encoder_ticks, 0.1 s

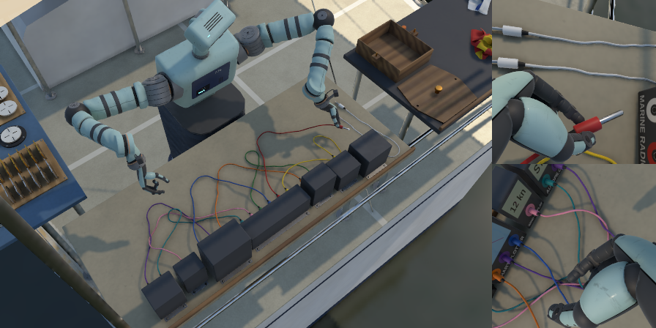R joints 134 131 -109 123 -104 78 -77, 443 -418 220, 56 66 -50, 18 -68 -71, 18, tips 13 18 105, 13 61 105, 5 36 62. L joints 107 86 -108 121 -145 77 10, 555 338 76, 82 -17 -54, 29 -69 66, 4, tips 13 -27 104, 13 -50 105, 6 -37 56. Torso joints 170. Base. Camera 1297 -640 1628, -45 30 -84, 60 80 -3
3573,3535,809,3447,864,2938,1168,18,13,18,105,13,61,105,5,36,62,3266,3022,821,3428,399,2925,2162,4,13,-27,104,13,-50,105,6,-37,56,170,0,0,2048

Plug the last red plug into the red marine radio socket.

3573,3534,809,3446,864,2938,1168,18,12,18,105,12,61,105,5,37,62,3227,3074,848,3447,427,2800,2175,0,14,-31,103,14,-45,104,6,-37,55,170,0,0,2048
